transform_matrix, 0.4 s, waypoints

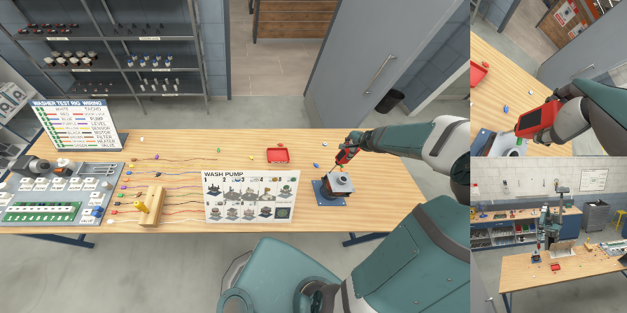R 609 76 327, 6 -12 -99, 96 29 2, 39, tips 11 20 126, 24 70 125, 3 77 126. Base. Head 35 56. Camera -4 214 915, 46 32 -83, 57 -82 0
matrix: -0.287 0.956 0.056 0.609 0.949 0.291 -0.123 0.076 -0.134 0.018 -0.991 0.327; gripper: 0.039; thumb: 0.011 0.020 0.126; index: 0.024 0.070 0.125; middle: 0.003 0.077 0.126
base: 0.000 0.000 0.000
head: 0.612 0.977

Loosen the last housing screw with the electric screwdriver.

matrix: -0.287 0.956 0.051 0.609 0.949 0.291 -0.124 0.077 -0.133 0.013 -0.991 0.331; gripper: 0.024; thumb: 0.015 0.059 0.116; index: 0.022 0.051 0.119; middle: 0.005 0.058 0.120
head: 0.611 0.976
